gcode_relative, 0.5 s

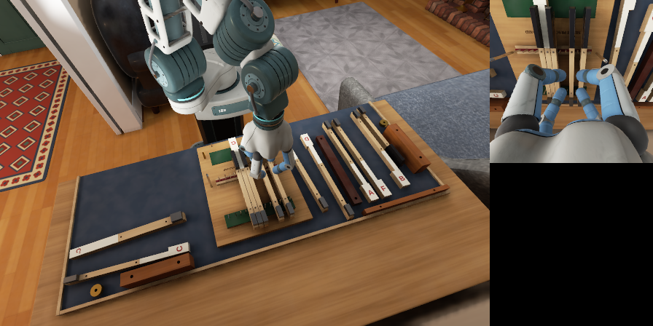R 446 42 127, 0 0 -100, 71 70 0, 34, tips 0 -26 157, 26 0 157, 0 26 158, -27 0 158. Base. Camera 751 -75 621, -55 11 -83, 29 96 -6

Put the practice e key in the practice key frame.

G91 G1 X-11.4 Y98.4 Z7.0 A0.1 B-0.2 C2.2 S34.3
